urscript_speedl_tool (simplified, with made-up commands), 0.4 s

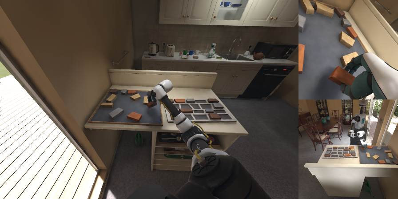R 33 498 599, 0 100 0, -53 0 85, 28, tips 15 26 124, 24 69 125, 6 69 125, -10 43 56, -22 42 51. Base. Head -38 36. Camera 1463, 1 61 79, 100 -2 0

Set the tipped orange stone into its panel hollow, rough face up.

speedl(in_tool([0.002, -0.002, -0.002, 0.00, 0.00, 0.00]), a=5)
rq_move(220)
set_thumb([-0.002, -0.006, 0.005])
set_index([0.001, 0.003, 0.000])
set_middle([-0.001, 0.004, 0.001])
set_ring([0.000, 0.000, 0.000])
set_little([0.000, 0.000, 0.000])
set_base([0.008, -0.008, -0.061])
set_head([0.00, 0.00])
